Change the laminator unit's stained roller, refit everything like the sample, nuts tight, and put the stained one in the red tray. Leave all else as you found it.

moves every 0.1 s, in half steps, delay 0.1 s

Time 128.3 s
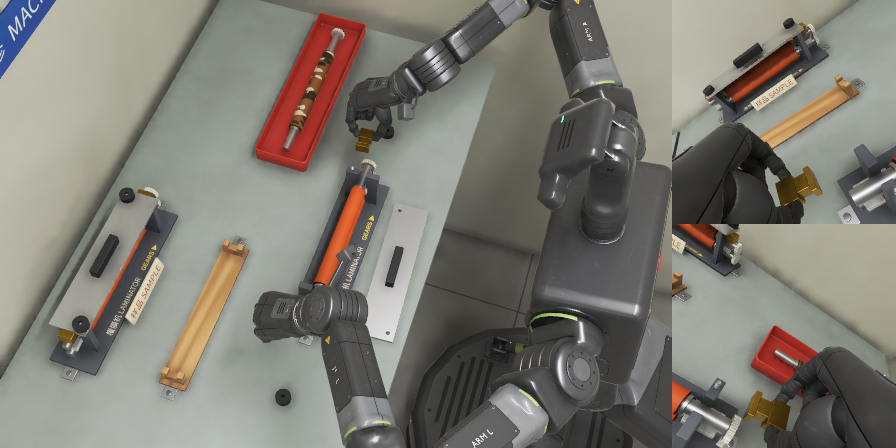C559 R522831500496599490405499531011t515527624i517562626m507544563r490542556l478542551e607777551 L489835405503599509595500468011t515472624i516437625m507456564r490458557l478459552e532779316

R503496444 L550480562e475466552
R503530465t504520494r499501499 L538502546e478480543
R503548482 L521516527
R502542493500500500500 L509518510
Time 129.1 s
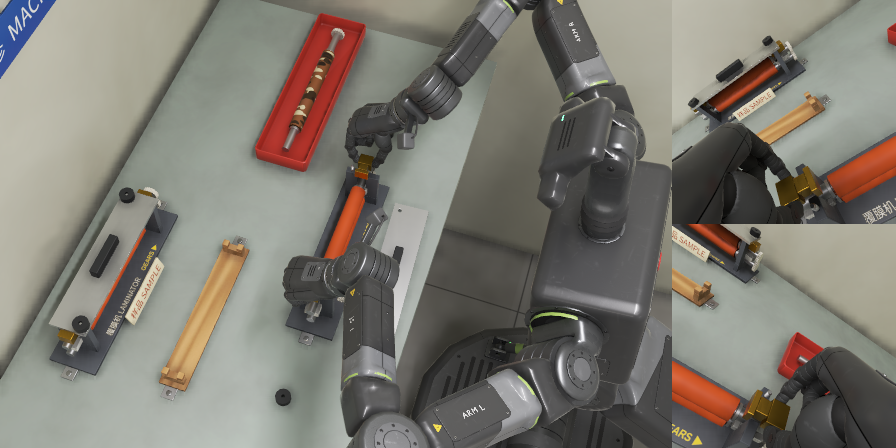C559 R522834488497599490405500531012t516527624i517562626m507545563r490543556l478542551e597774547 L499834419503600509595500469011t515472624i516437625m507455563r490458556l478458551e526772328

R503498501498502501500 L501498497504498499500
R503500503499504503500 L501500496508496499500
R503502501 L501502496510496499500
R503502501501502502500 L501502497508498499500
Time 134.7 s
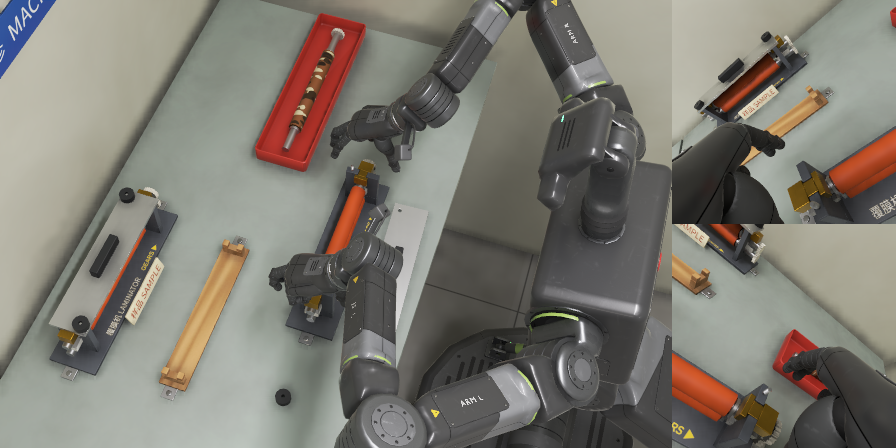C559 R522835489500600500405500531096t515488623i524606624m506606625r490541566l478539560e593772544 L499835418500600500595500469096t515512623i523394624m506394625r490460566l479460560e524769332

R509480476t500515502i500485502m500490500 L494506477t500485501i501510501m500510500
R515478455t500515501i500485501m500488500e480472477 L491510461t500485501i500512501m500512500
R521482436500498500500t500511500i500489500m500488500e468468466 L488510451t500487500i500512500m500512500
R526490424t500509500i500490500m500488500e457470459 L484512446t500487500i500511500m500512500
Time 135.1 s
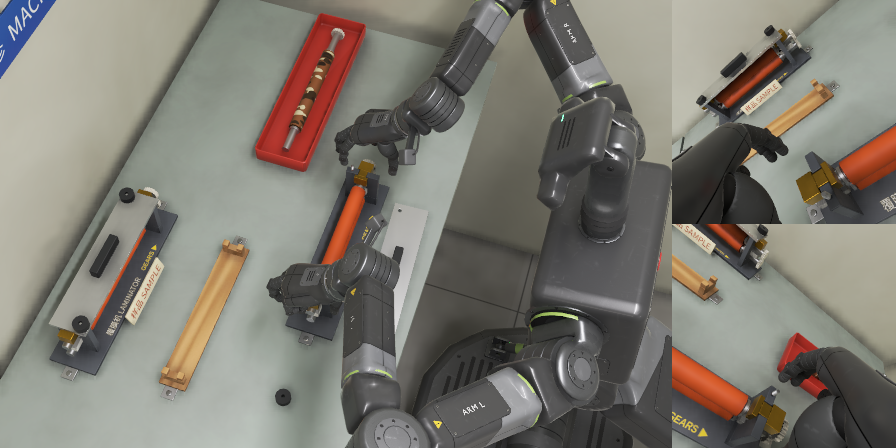C559 R524832483500600500405499531075t515503625i524590626m506595625r490541566l478539560e591769542 L497836413500600500595500469077t515497624i524406626m506405625r490460566l479460560e526771328

R526498420500498500500t500512500i500489500m500488500e451472453 L484514446t500493500i500511500m500512500
R526506420500498500500t500512500i500489500m500488500 L484514446t500493500i500511500m500512500
R525512422t500510500i500489500m500488500 L484514446t500496500i499500500m500500499
R526520424499498498500t500509500i500494500m500489500 L484514444t500488499i500501500m500501499r500500498l500500498
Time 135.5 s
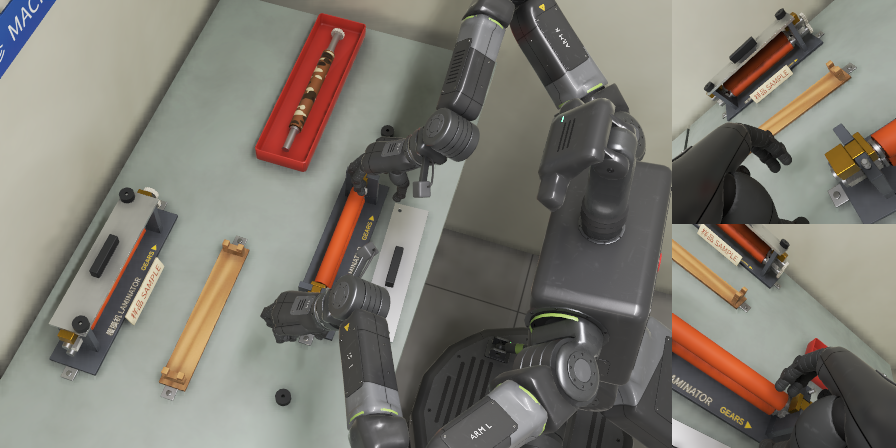C559 R529832466499600500405499530048t515516625i524577626m506580625r490541566l478539560e581763532 L494839402500600500595500469052t515487624i524420626m506419625r490460566l479460560e531777318

R526526426499496498500t500502500i500496500m500495500 L482514445t500498500i500503500m500504500r500500501l500501500
R524536431t500503500m500496500 L482512447t500497500m500505500r499500500e534522462
R522546438498498501500t500504499i499496499m500498499l501500499 L485512448t500504501i500501500m500501501r500500501
R518556452498498501500t500502500i500499500m500498500l501500500 L486510452t500501500i500501500m500501500
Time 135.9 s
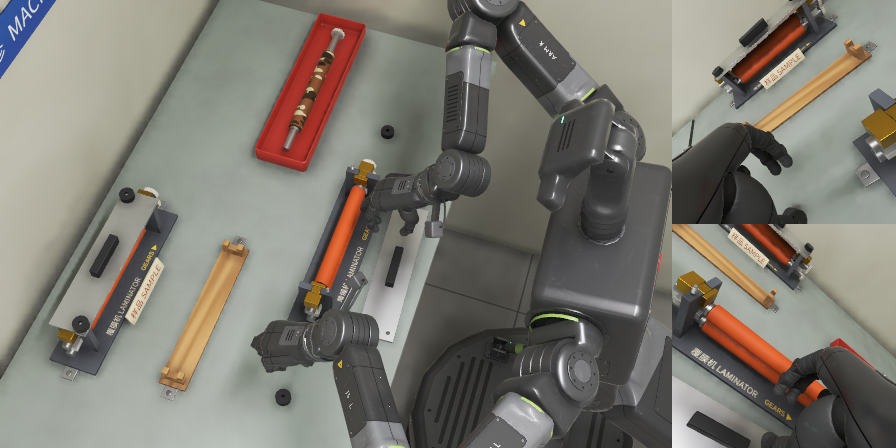C559 R534839451500600500404500528035t515521625i524571626m506572625r490541566l478539560e569762520 L490843390500600500595500469045t515481624i524422626m506422625r490460566l478461559e537783309

R516560465500498500500 L488510458t500502500i500501500
R510554480500498500500 L492508469
R506542492 L495506478
R502522499 L498502488
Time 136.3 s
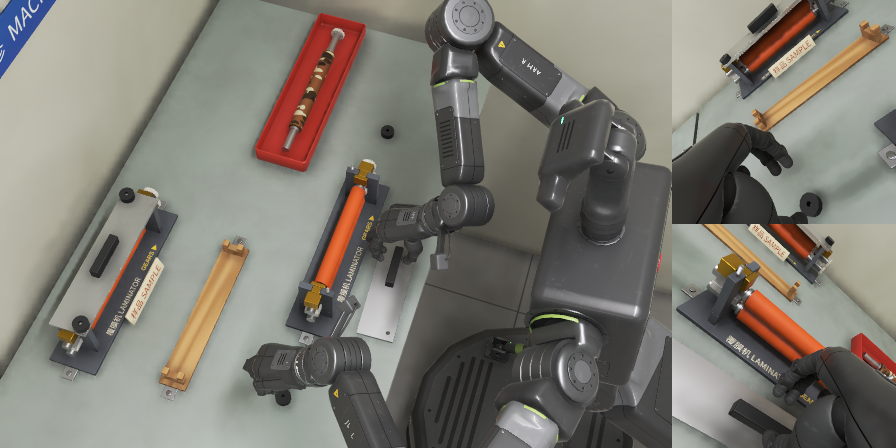C559 R536850445500600500404500527033t515523625i524571626m506570625r490541566l479539560e559768510 L487845382500600500595500469046t515483624i524422626m506422625r490460566l478461560e543788303

hold
L503496501
R503498501
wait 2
Re501492497
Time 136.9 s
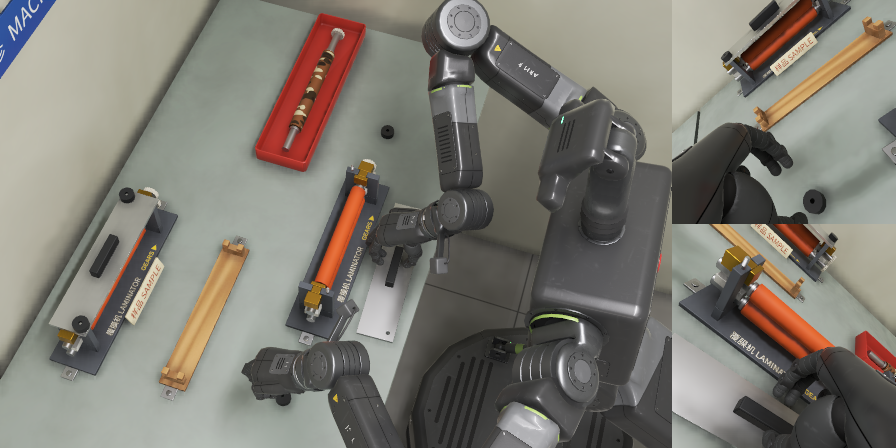C559 R536852444500600500404500527033t515523625i524571626m506570625r490541566l479539560e558770509 L487845381500600500595500469046t515483624i524422626m506422625r490460566l478461560e544789302

R503498503 L503496503
hold
hold
L503498501
hold
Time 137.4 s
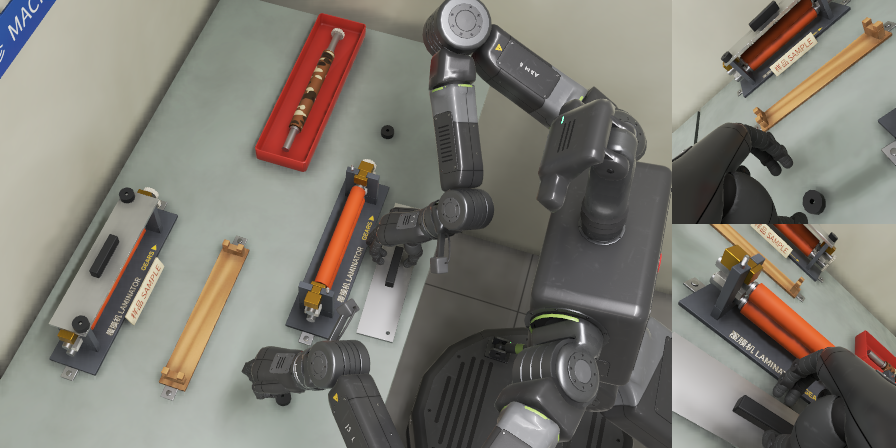C559 R536852445500600500404500527033t515523625i524571626m506570625r490541566l479539560e558769509 L487845381500600500595500469046t515483624i524422626m506422625r490460566l478461560e544789302

hold
R503512501t500506500i500494500m500495500
R503524503
R503526503500498500500t500506500i500494500m500495500
R503520501t500506500i500494500m500495500
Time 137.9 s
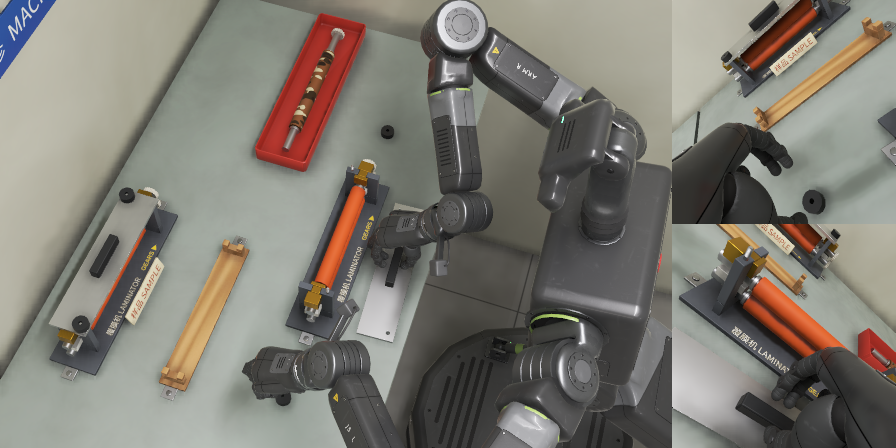C559 R536855445500600500404500527023t515528625i524565626m506566625r490541566l479539560e557771509 L487845381500600500595500469046t515483624i524422626m506422625r490460566l478461560e544789302

R504514501t500505500i500494500m500495500
R503508501t500506500i500493500m500495500
Rt500500499i500493500m500495500
Ri499499499m500495500
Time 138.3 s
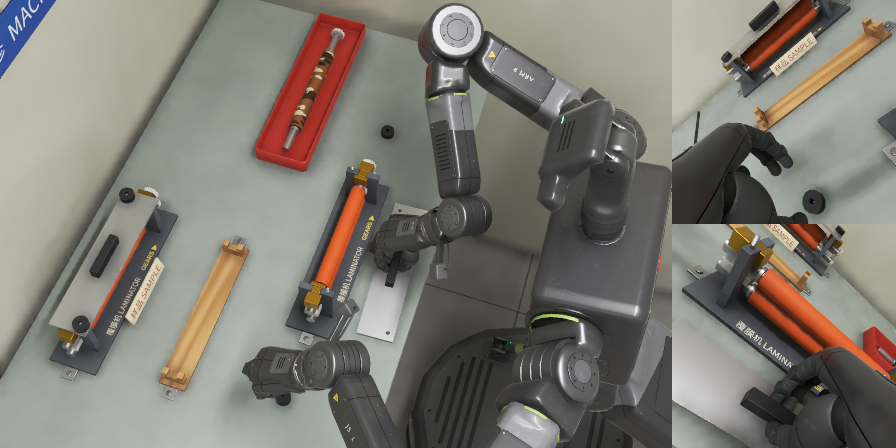C559 R536858445500600500403500526014t515531625i524559626m506560625r490541566l479539560e556773508 L487845381500600500595500469046t515483624i524422626m506422625r490460566l478461560e544789302

R503500501t500505499i499496499m500499500
Rt501513497i499495498m500498498r500500499l500501499
Rt502520495i499492498m500496497r500500497l500500497
Rt502521493i498489496m500493496l501500497
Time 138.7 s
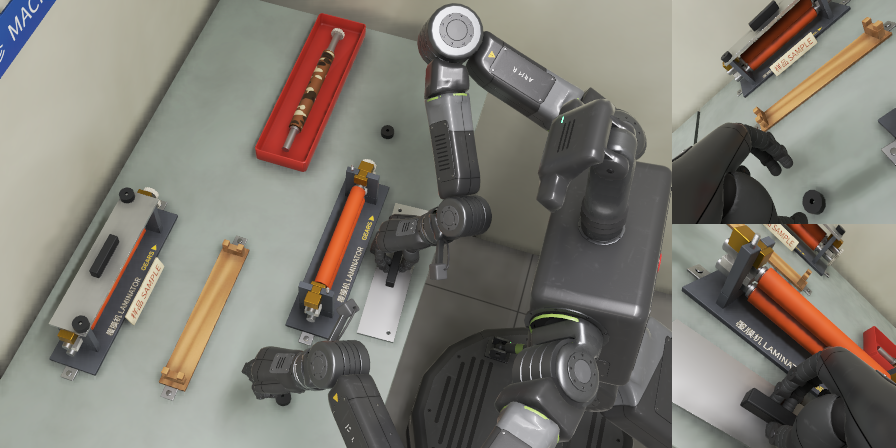C559 R536858445500600500403500526012t515532625i524558626m506559625r490541565l479539559e556773508 L487845381500600500595500469046t515483624i524422626m506422625r490460566l478461560e544789302

Rr500500497l501500497
Rr500500497l501501497
Rm499492497
Rr500500497l500500498
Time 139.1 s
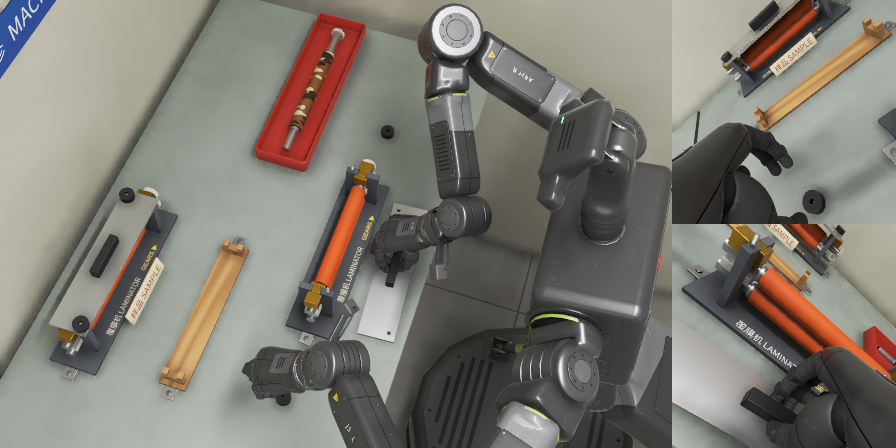C559 R536858445500600500403500526011t515533625i524558626m507559625r490540561l479540555e556773508 L487845381500600500595500469046t515483624i524422626m506422625r490460566l478461560e544789302

R503496501l500500498
R503494501t502519494r500501497l500500498
R503490501
R503486501
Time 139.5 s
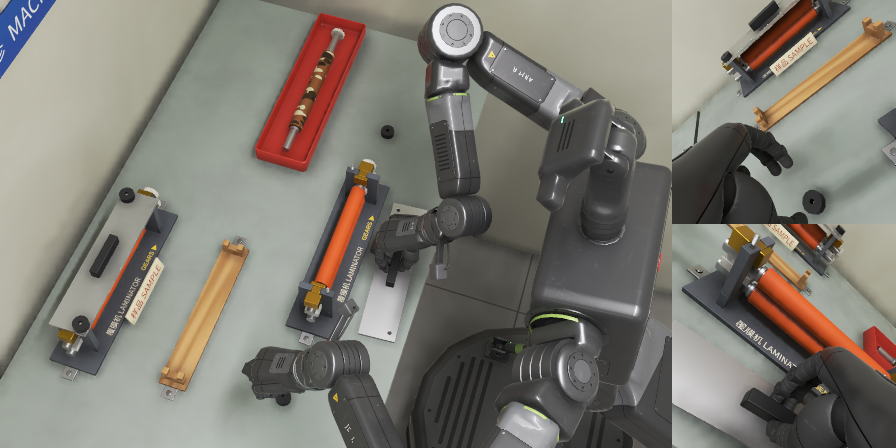C559 R536858445500600500403500526011t515533625i524558626m506559625r490541558l479540553e556773508 L487845381500600500595500469046t515483624i524422626m506422625r490460566l478461560e544789302

R503484501r500501498l500501499
R500472500
R498450501
R495426504501502502500
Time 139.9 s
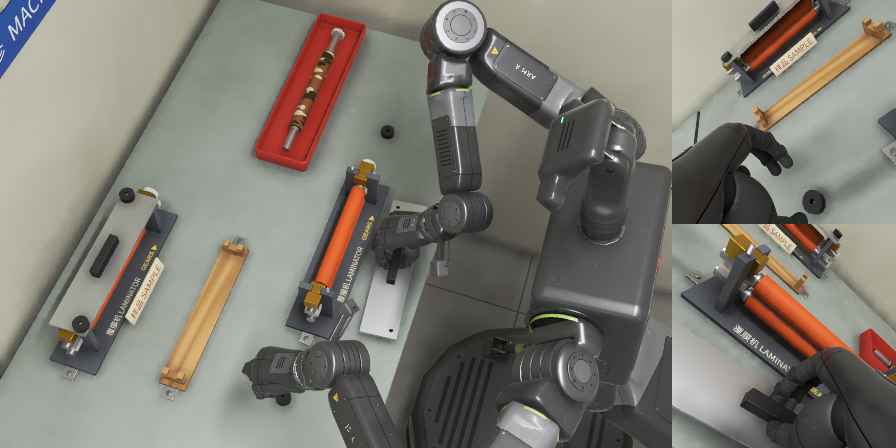C559 R536854445500600500403500526011t515533625i524558626m506559626r490542556l478541551e557772509 L487845381500600500595500469046t515483624i524422626m506422625r490460566l478461560e544789302

R489410506500504500500r499501499l500501499
R476404510500504500500
R461404515
R446416520500504500500e535468522
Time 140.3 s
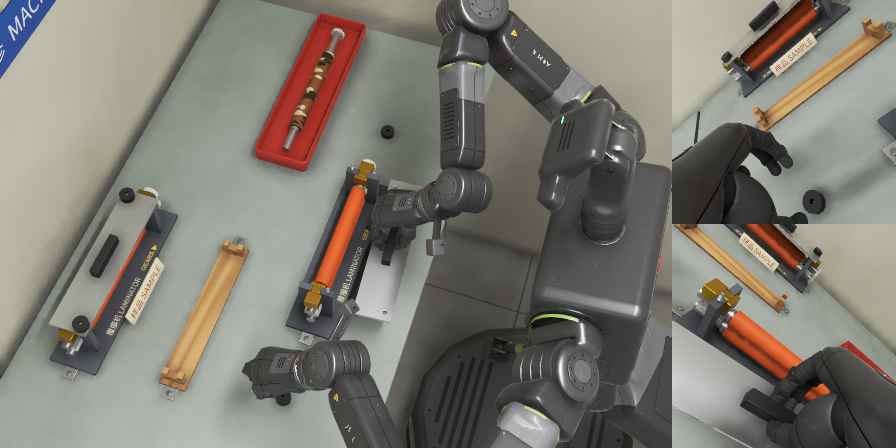C559 R532837446500600501404500528011t515533625i524558626m506559626r490543556l478542551e564762513 L487845381500600500595500469046t515483624i524422626m506422625r490460566l478461560e544789302

R430432523e521484514
R422456526500504500500e507498508
R423484528
R440506522499502503500
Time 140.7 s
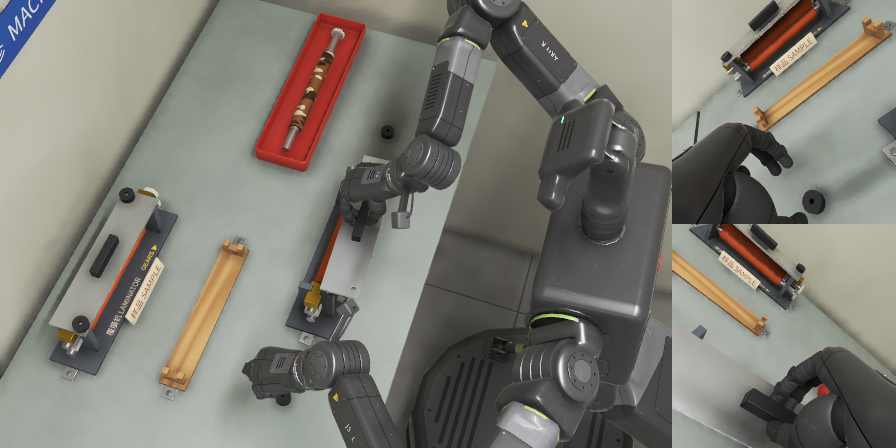C559 R518825451501600500405501530011t515533625i524558626m506559626r489543555l478542550e568759516 L487845381500600500595500469046t515483624i524422626m506422625r490460566l478461560e544789302

R466522513
R487520506
hold
R503500501
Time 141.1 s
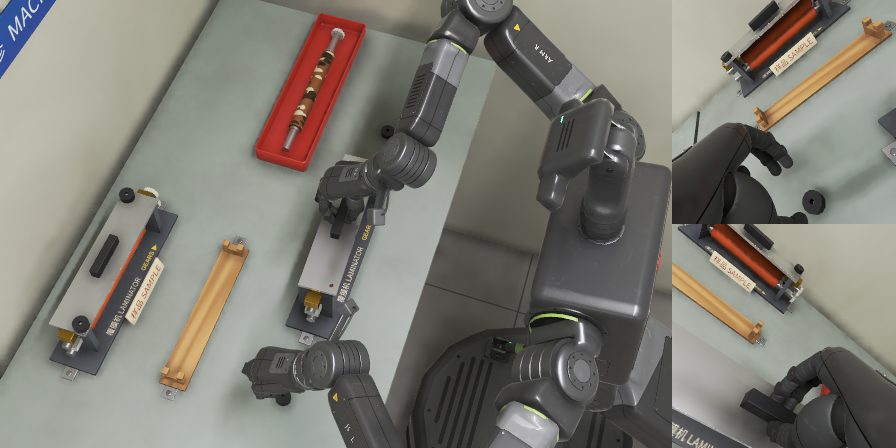C559 R511829453500600500405500531011t515533625i524558626m506559626r489543555l478542550e566763517 L487845381500600500595500469046t515483624i524422626m506422625r490460566l478461560e544789302

hold
hold
R503496501501504502500
R504496501501508502500
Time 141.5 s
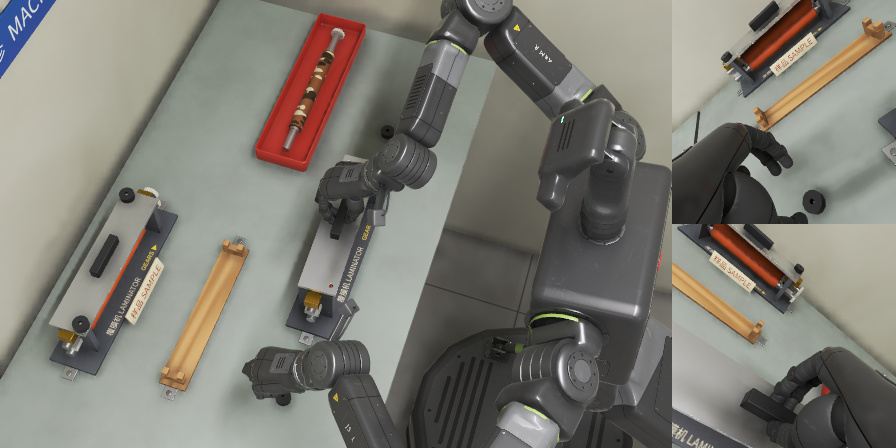C559 R511830453500600500405500531011t515533625i524558626m506559626r489543555l478542550e566763517 L487845381500600500595500469046t515483624i524422626m506422625r490460566l478461560e544789302

R504496501503508501500
R504498501
R503500501
R503502501
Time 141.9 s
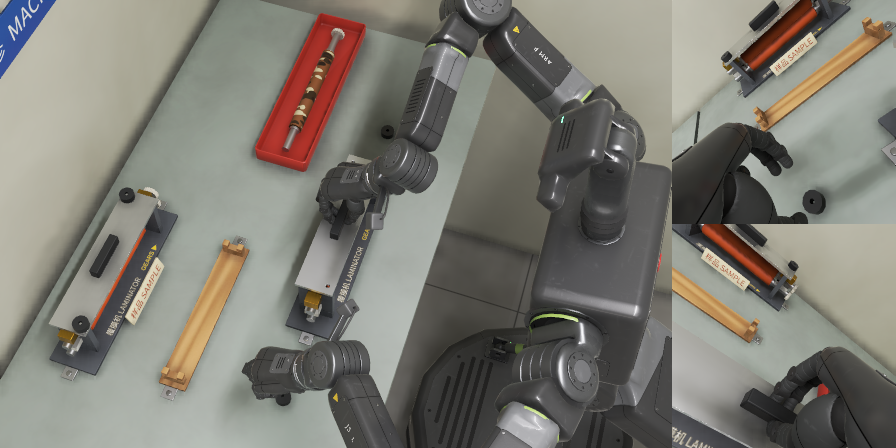C559 R511830453499600501406499535011t515533625i524558626m506559626r489543555l478542550e565762515 L487845381500600500595500469046t515483624i524422626m506422625r490460566l478461560e544789302

R503502501
R503502501t504519494m499491495
R503502501
R503504501
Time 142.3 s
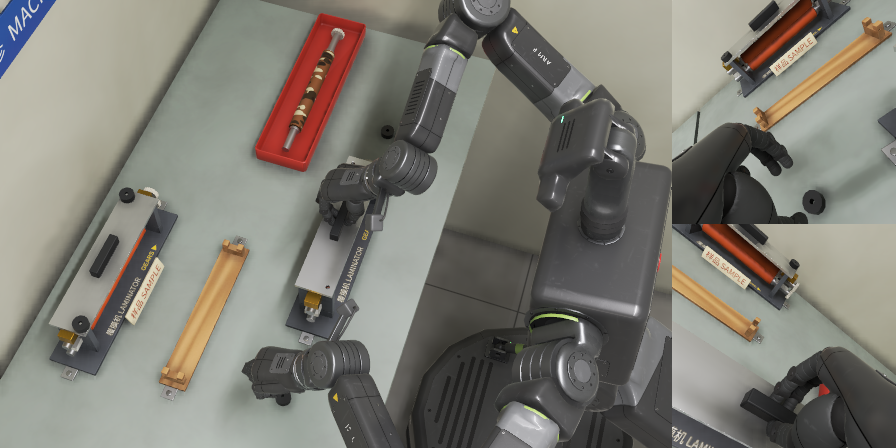C559 R511831453499600501406499535011t515533625i524558626m506559625r489543555l478542550e565763515 L487845381500600500595500469046t515483624i524422626m506422625r490460566l478461560e544789302

R503508501
R503512501
R503512501
R503506501
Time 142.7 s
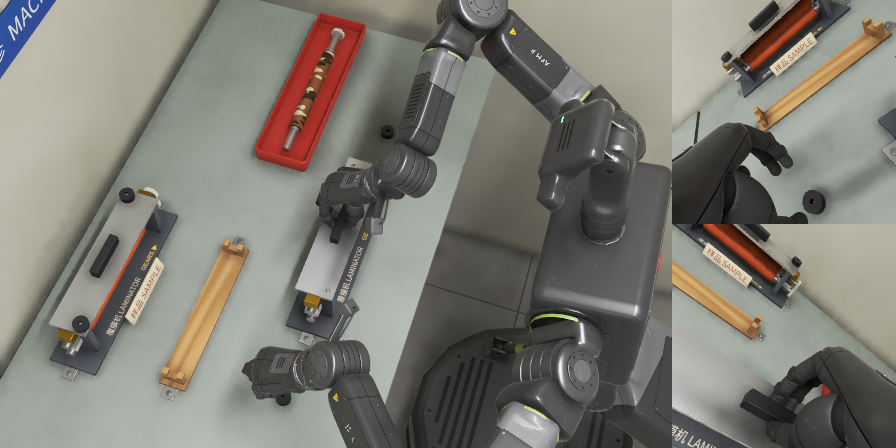C559 R511834453499600501406499535011t515533625i524558626m506559625r489543555l478542550e564764515 L487845381500600500595500469046t515483624i524422626m506422625r490460566l478461560e544789302

R503500501
R503498501
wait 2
R503500501t502510497i499494498m500496498 L503498501
Rt500501500i500499500m500499500 L503500501
Rt500499500i500501500m500501500 L503498501
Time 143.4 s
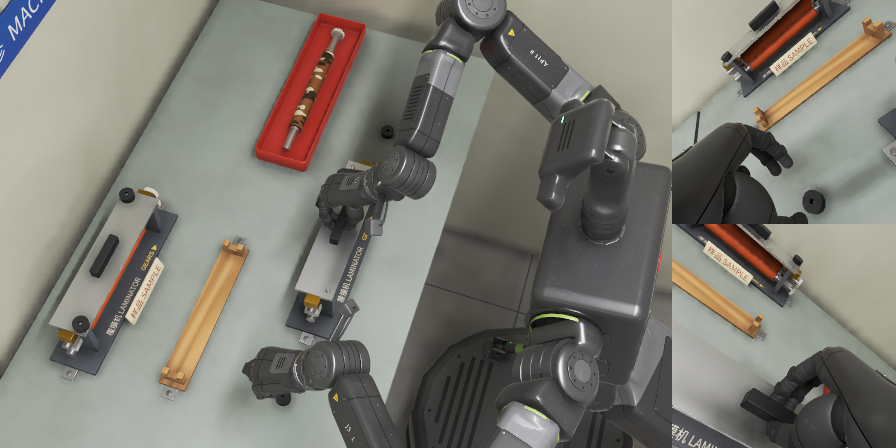C559 R511835453499600501406499535012t515532625i525558626m506559625r489543555l478542550e564765515 L487845381500600500595500469046t515483624i524422626m506422625r490460566l478461560e544789302

R503498501t500498500i500502500m500502500 L503496501
R503496501t500498500i500502500m500502500 L503492501
R503490501t500497500i500503500m500503500 L503492501
R503472501t500493499i499509499m500508500r500499504l500499503 L503496501
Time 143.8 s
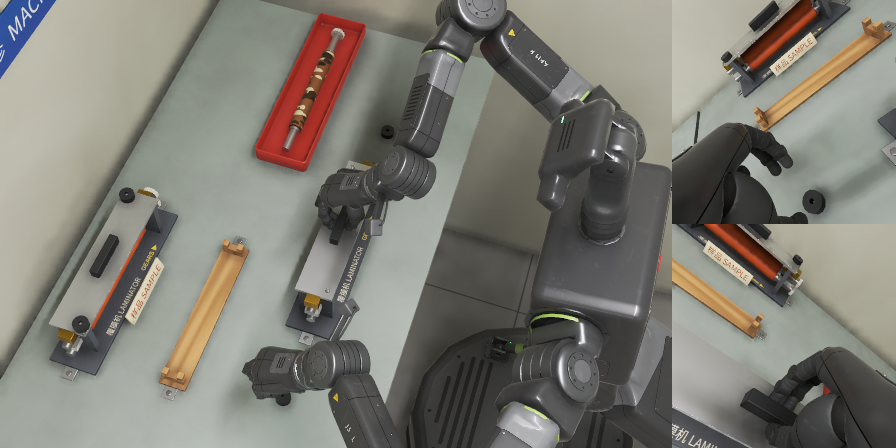C559 R511834453499600501406499535016t515530625i525561626m506562625r489543555l478542550e564765515 L487845381500600500595500469046t515483624i524422626m506422625r490460566l478461560e544789302

R504454507t500489499i499513499m500513500 L503502501
R511454528t500488499i499514499m500514500r500498507l501498506 L503504501
R520468554t500492500m500508500r500499504l501499503 L503506501
R529486583e559500569 L503508501
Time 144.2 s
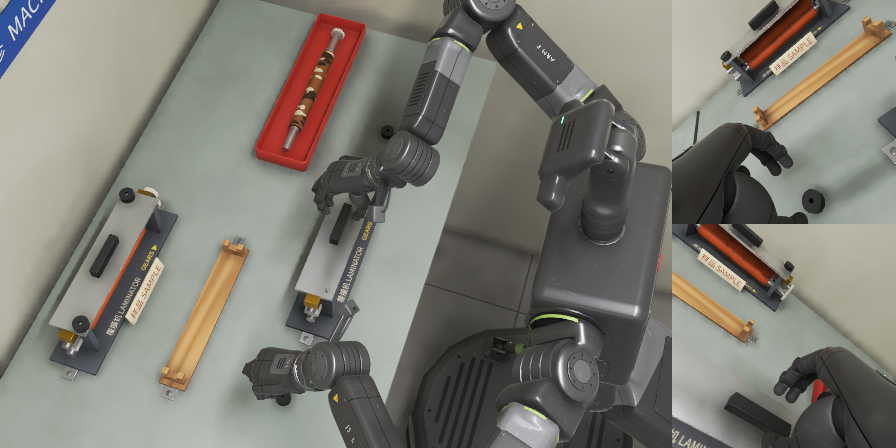C559 R512827457499600501406499535042t515518624i524575625m506576625r490541561l478540555e567762517 L487846381500600500595500469046t515483624i524422626m506422625r490460566l478461560e544789302

R536500602r500500502l500500502e573508581 L503508501
R538510608500498500500 L503510501
R538518608r500500502 L503512501
R538522608499498498500r500500502l501500502 L502512499
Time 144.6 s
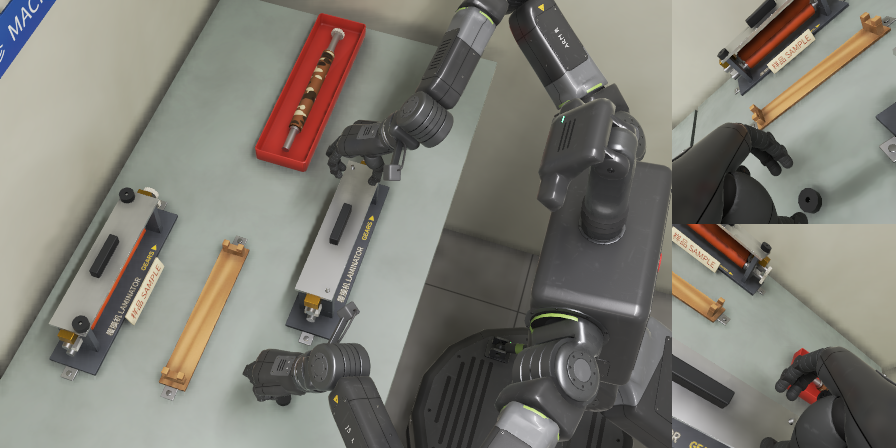C559 R518828477499600501406498534046t515516624i524577625m506577625r490541564l478539558e581764533 L487848381500600500595500469046t515483624i524422626m506422625r490460566l478461560e544790302

R537528606499498498500 L500510500
R537532606 L500510500
R536536604500498500500e600552553 L503510501
R536540602e598552541 L503508501
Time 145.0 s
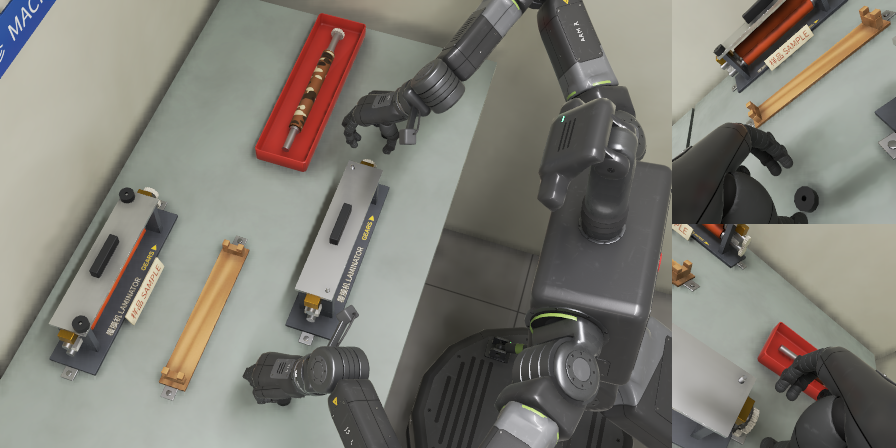C559 R526834498500600500406499533046t515516624i524577625m506577625r490541566l479539559e600774548 L487851381500600500595500469046t515483624i524422626m506422625r490460566l478461560e544790302

R533544601500498500500e595554532 L502506499
R531554595 L502506499
R528560585500498500500 L502504499
R522560560 L502504499e497510499
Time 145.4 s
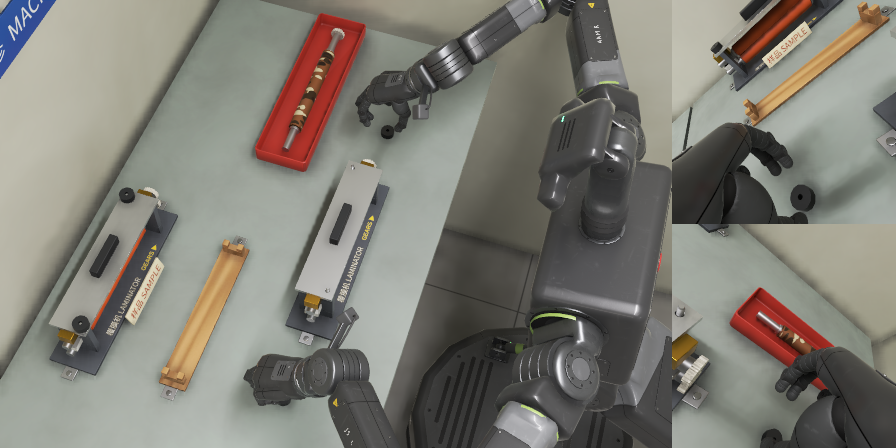C559 R532844519500600500405500532046t515516624i524577625m506577625r490541566l479539559e619786555 L487853381500600500595500469046t515483624i524422626m506422625r490460566l478461560e543791302

R514554537 Le499512498
R508534516e511510501
L500498500
hold
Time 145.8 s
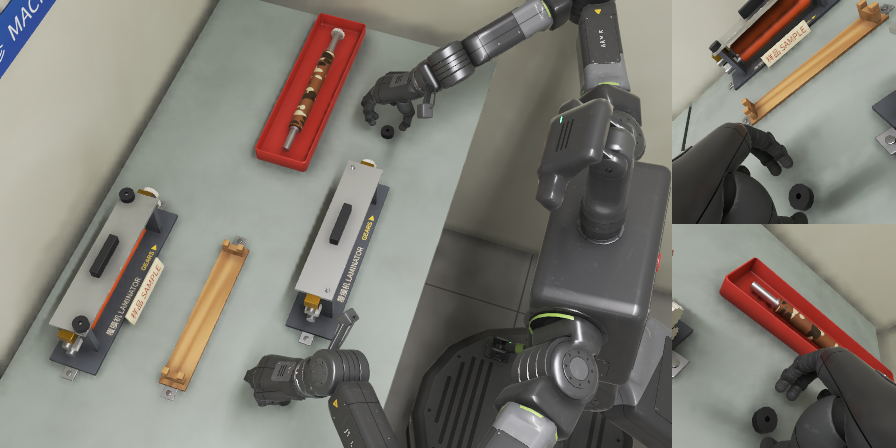C559 R534854526500600500405500531046t515516624i524577625m506577625r490541566l479539559e627793556 L487853381500600500595500469046t515483624i524422626m506422625r490460566l478461560e543792302

hold
hold
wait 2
R499496498 L501498497
hold
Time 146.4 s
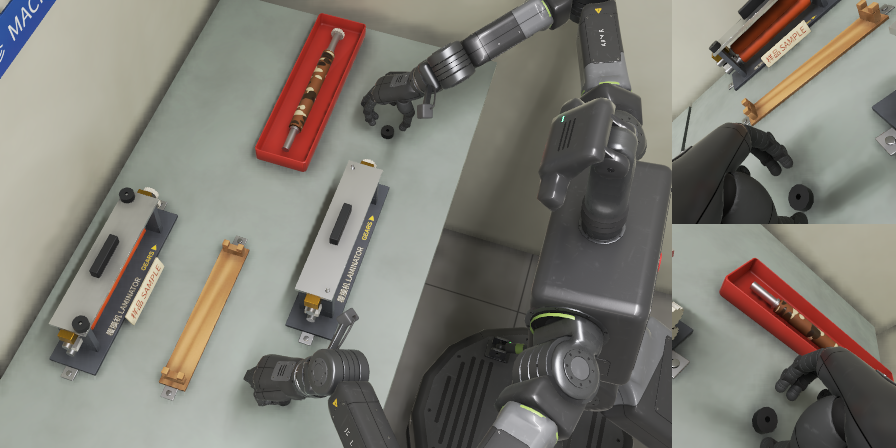C559 R534854525500600500405500531046t515516624i524577625m506577625r490541566l479539559e627792556 L487854381500600500595500469046t515483624i524422626m506422625r490460566l478461560e543792302

hold
hold
R502514499t500505500i500496500m500495500 L502512499t500495500i500506500m500504500
R501528497 L502524499
R501530497t500505500i500496500m500495500 L502528499i500506500m500504500
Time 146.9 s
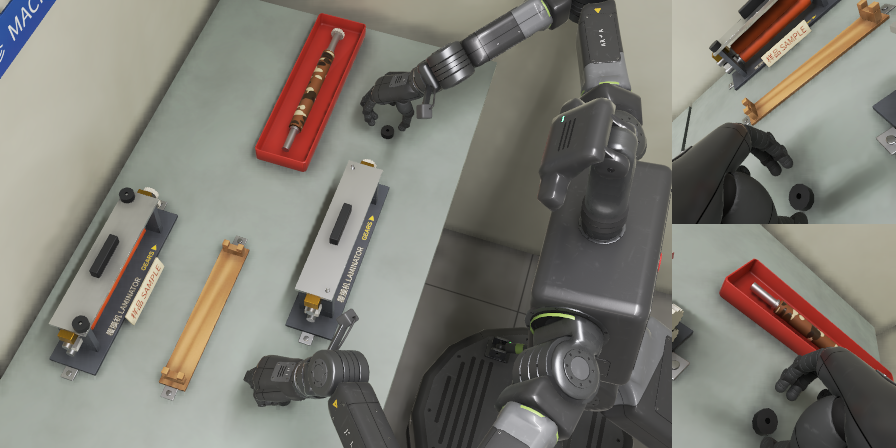C559 R534854525500600500405500531045t515517624i524577625m506576625r490541566l479539559e626792556 L487854381500600500595500469044t515483624i524424626m506423625r490460566l478461560e543792302

R501520497t500504500i500496500m501495500 L500522500t500496500i500506500m500504500
R502512499t500504500i500496500m501495500 L502514499t500496500i500506500m500504500
R502508499t500504500i500496500m500495500 L502506499i500506500m500504500
Rt500504500i500496500m500495500 L503502501t500496500i500506500m500504500
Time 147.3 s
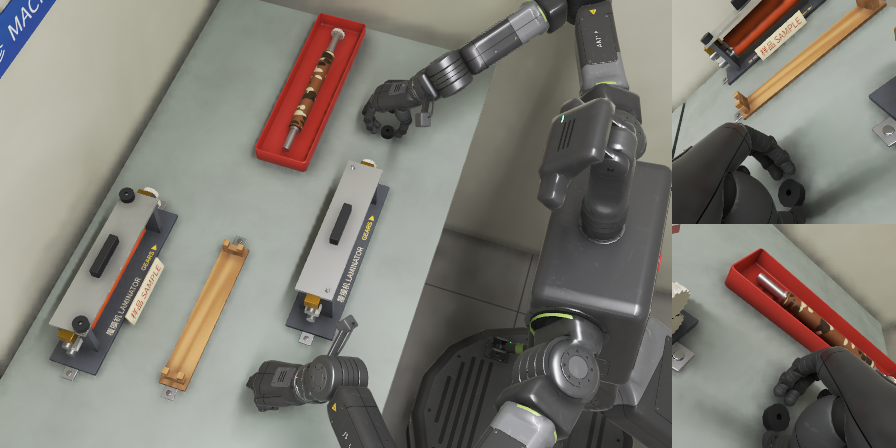C559 R534859525500600500405500531032t515523624i523571625m507569625r490541566l479539559e625793556 L487860381500600500595500469031t515477624i524432626m506429625r490460566l478461560e542793303

Rt500505500i500496500m500495500 Lt500496500i500506500m500504500
Rt500505500i500496500m500495500 Lt500496500i500506499m500504500
Rt500501500i500496500m500499500 Lt500501500i500502499m500504500
Ri500496500m500500499 Lm500504500
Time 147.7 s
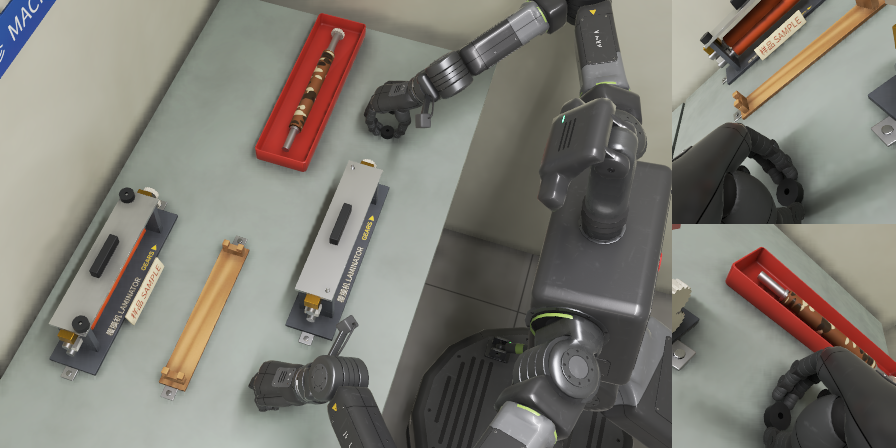C559 R534860525500600500405500531025t515526625i523566625m507564626r490541566l479539559e625793556 L487860381500600500595500469023t515474625i524438626m506434625r490460566l478461560e542793303

Ri500496500 Lm500504500
Ri500496500 Lt501495499i500502500m501500500
Rt500504499i500500499m500498500 Lt501489498i499504499m500501499r500500498l500499499
Rt501510498i500498499m500496499r500500499l500500499 Lt501486497i499505499m500503498r500500497l501500497
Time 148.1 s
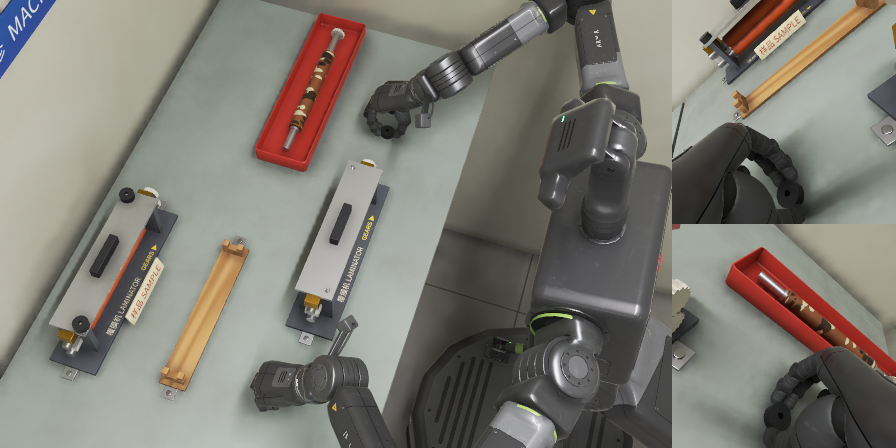C559 R534860525500600500405500531023t515525625i524562625m507565625r490541566l479539559e625793556 L487860381500600500595500469023t515475624i524438625m506436625r490460566l478461560e542793303

Rt501514497i499496499m499494498r500500497l500500497 Li499506498l501499497
R502496499t501514497i499494499l501500497 L500494500i499507498m500505498r500500497
R499478498500498500500m500493497r500500497 L503478501501498502500r500500497l501499498
R498452494500494500500t501513497i499493498r500500497l501501498 L503452503501494502500t501488497l500500498
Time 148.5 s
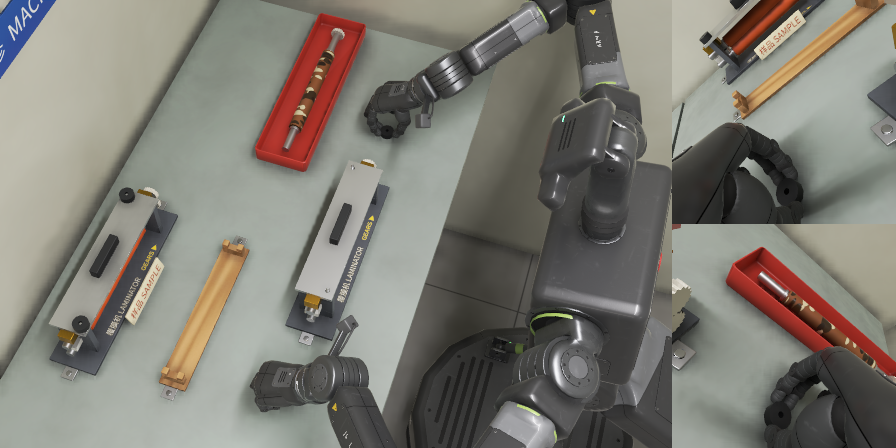C559 R534860525500600500405500531021t515528624i524563625m506564625r490541563l479539557e625793556 L487860381500600500595500469021t515473624i524439625m506436625r490460563l479460557e542793303

R494428481500484500500l500500498 L510430518500484500500m500506498r500500497l500500498
R485416461500474500500r500500497l500500498 L519416538500472500500l500500498
R475420443500466500500r500501497l500500498 L527418556500466500500t501487497i499507498r500499497l500499498
R470432436500462500500e459456490 L530432564500462500500l500499498
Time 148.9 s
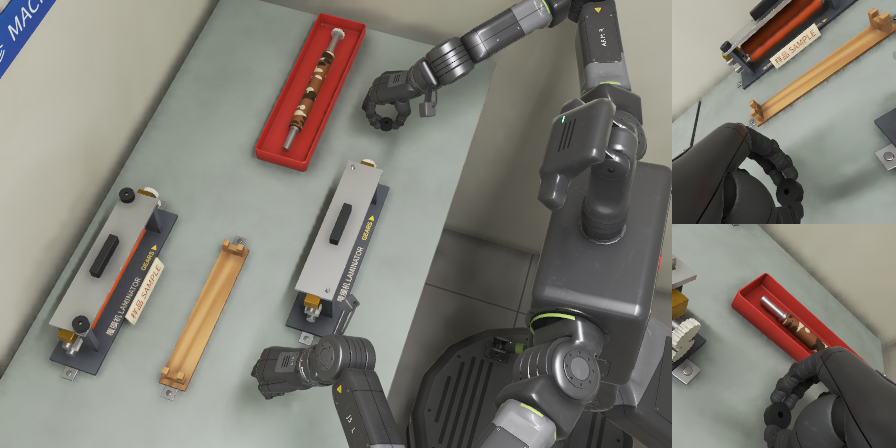C559 R533848521500600500402500521020t515528625i524562625m507564625r490540560l479540554e625790556 L489848385500600500598500479020t515473624i524439625m507436625r490460559l479460554e540789305

R469444432500460500500m499493498r500501497l500501498 L531446568500460500500
R469452430500460500500 L533452569500460500500t502487497r499499498l500499498
R470458428498460501500 L534458571500462500500
R469462424498462501500r500501499l500501499 L535462575500462500500e455442614
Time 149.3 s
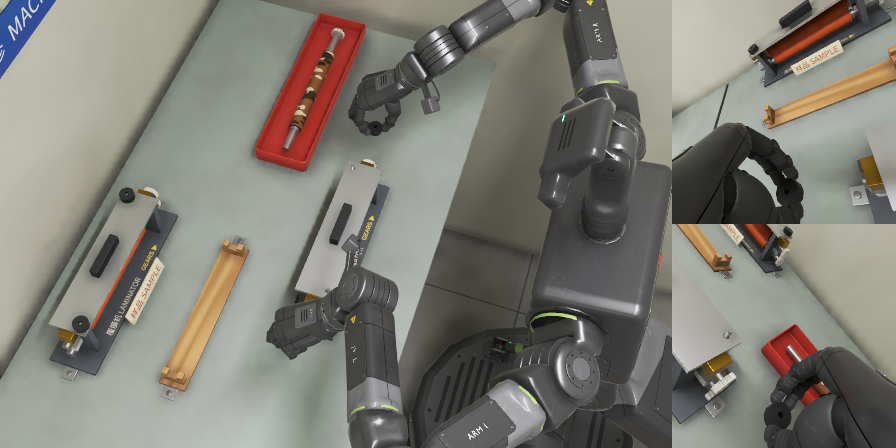C559 R526836507500600501400500494020t515528625i524562625m506564625r490541557l478541552e615782554 L495836399499600500600501507020t515473624i524439625m507436625r490459557l478459552e528777322

R467466418500464500500 L538466578500462500500r500498499e464444621
R464474415500466500500 L540472582500466500500e471454623
R470488428498474501500 L533488569500474500500e480472606
R482506453499484503500 L523508543499486498500
